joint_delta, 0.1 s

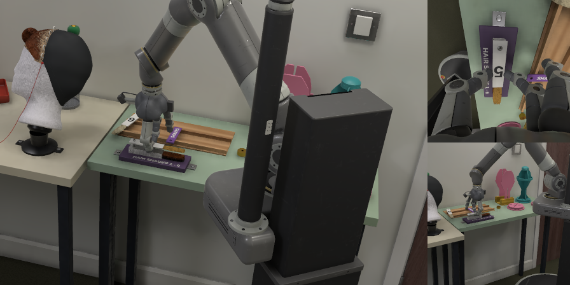R joints -41 33 -25 110 2 45 34, 552 165 63, 5 -6 -100, 81 -59 8, 20, tips 0 -24 176, 30 96 176, 0 20 178, -30 96 176. Torso joints 746. Base. Camera -1078 771 1059, 78 -39 -49, -40 -91 9

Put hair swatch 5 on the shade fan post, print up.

R504510505502509486501485t500507498i500500500m500489497r500500500 B500500500
